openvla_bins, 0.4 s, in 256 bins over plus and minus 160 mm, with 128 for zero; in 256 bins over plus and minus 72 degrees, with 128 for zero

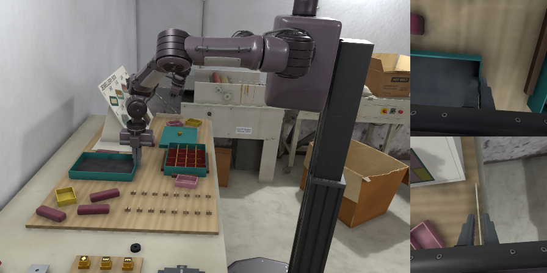R -185 -157 1699, -35 86 36, 3 -38 93, 12. L -247 92 1188, -6 92 38, 100 5 4, 2. Base. Camera 592, 6 -92 -38

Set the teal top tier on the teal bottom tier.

128 128 128 128 128 128 29 130 112 123 128 125 127 0 128 128 128
